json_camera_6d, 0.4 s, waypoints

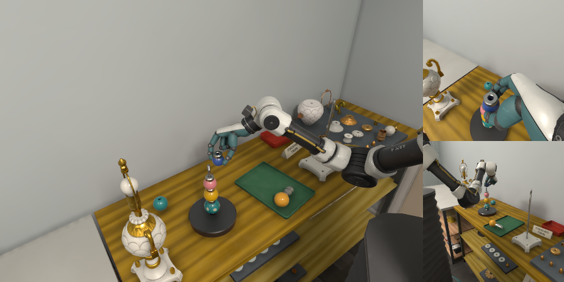R 23 57 916, -31 95 9, -80 -31 52, 31, tips 15 23 124, 24 69 126, 6 69 125, -10 42 56, -22 42 51. Base. Camera 855, -6 -81 -58
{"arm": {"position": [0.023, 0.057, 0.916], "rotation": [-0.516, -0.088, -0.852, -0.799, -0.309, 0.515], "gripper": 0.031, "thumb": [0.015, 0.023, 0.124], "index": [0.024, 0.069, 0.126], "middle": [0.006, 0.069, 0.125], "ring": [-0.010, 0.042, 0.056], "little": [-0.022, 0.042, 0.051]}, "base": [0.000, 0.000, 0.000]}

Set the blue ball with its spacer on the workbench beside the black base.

{"arm": {"position": [0.077, 0.115, 0.967], "rotation": [-0.521, -0.075, -0.850, -0.799, -0.310, 0.516], "gripper": 0.017, "thumb": [0.017, 0.046, 0.117], "index": [0.022, 0.056, 0.122], "middle": [0.006, 0.058, 0.121], "ring": [-0.011, 0.042, 0.056], "little": [-0.021, 0.041, 0.053]}, "base": [0.000, 0.000, 0.001]}
